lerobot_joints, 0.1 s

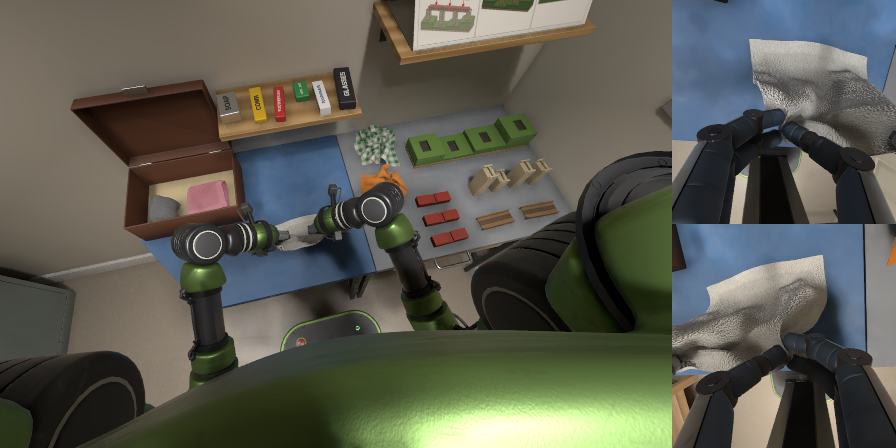R joints -15 -17 137 42 -89 116, 371 -56 167, 23 15 -96, -5 -99 -16, 0, tips 0 -6 141, 12 9 144, -12 9 144. L joints -9 -17 138 45 -93 112, 371 83 166, 23 -14 -96, 5 -99 15, 0, tips 0 8 141, 12 -8 144, -12 -8 144. Torso joints 656. Base. Camera 89 -14 839, 40 -10 -91, -24 -97 0
{"right_j1.pos": -14.9, "right_j2.pos": -16.6, "right_j3.pos": 137.4, "right_j4.pos": 41.7, "right_j5.pos": -89.0, "right_j6.pos": 115.8, "right_grip.pos": 0, "right_thumb_x.pos": 0.0, "right_thumb_y.pos": -5.8, "right_thumb_z.pos": 141.3, "right_index_x.pos": 11.5, "right_index_y.pos": 8.5, "right_index_z.pos": 143.9, "right_middle_x.pos": -11.5, "right_middle_y.pos": 8.5, "right_middle_z.pos": 143.7, "left_j1.pos": -8.9, "left_j2.pos": -17.3, "left_j3.pos": 137.9, "left_j4.pos": 44.6, "left_j5.pos": -93.0, "left_j6.pos": 111.9, "left_grip.pos": 0, "left_thumb_x.pos": 0.0, "left_thumb_y.pos": 7.5, "left_thumb_z.pos": 141.3, "left_index_x.pos": 11.5, "left_index_y.pos": -7.7, "left_index_z.pos": 143.8, "left_middle_x.pos": -11.5, "left_middle_y.pos": -8.1, "left_middle_z.pos": 144.3, "t1.pos": 655.9, "forward.pos": 0.0, "left.pos": 0.0, "turn_left.pos": 0.0}

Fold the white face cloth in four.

{"right_j1.pos": -14.6, "right_j2.pos": -16.3, "right_j3.pos": 137.7, "right_j4.pos": 41.9, "right_j5.pos": -89.6, "right_j6.pos": 116.0, "right_grip.pos": 0, "right_thumb_x.pos": 0.0, "right_thumb_y.pos": 12.1, "right_thumb_z.pos": 131.2, "right_index_x.pos": 11.5, "right_index_y.pos": -6.5, "right_index_z.pos": 136.8, "right_middle_x.pos": -11.5, "right_middle_y.pos": -5.4, "right_middle_z.pos": 137.8, "left_j1.pos": -9.1, "left_j2.pos": -16.9, "left_j3.pos": 138.1, "left_j4.pos": 44.5, "left_j5.pos": -93.2, "left_j6.pos": 112.3, "left_grip.pos": 0, "left_thumb_x.pos": 0.0, "left_thumb_y.pos": -9.7, "left_thumb_z.pos": 132.0, "left_index_x.pos": 11.5, "left_index_y.pos": 6.4, "left_index_z.pos": 137.6, "left_middle_x.pos": -11.5, "left_middle_y.pos": 7.1, "left_middle_z.pos": 137.0, "t1.pos": 657.9, "forward.pos": 0.0, "left.pos": 0.0, "turn_left.pos": 0.0}
